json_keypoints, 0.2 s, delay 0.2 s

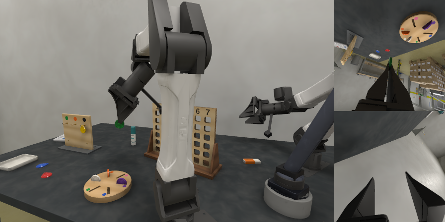R 350 -303 127, 93 28 -22, -13 85 50, 75. L 366 328 192, 30 59 -75, -92 39 -6, 4. Camera -186 465 317, 86 -49 -17, -49 -87 0
{"right": {"points": [237.6, -336.6, 154.1, 356.1, -344.1, 103.4, 343.5, -262.9, 151.1]}, "left": {"points": [329.7, 256.9, 282.2, 355.0, 332.2, 191.5, 377.0, 322.8, 193.0]}}

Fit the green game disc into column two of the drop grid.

{"right": {"points": [237.6, -336.6, 154.1, 356.1, -344.0, 103.5, 343.5, -262.8, 151.1]}, "left": {"points": [325.6, 204.7, 321.1, 375.0, 274.9, 236.7, 390.7, 262.6, 238.0]}}
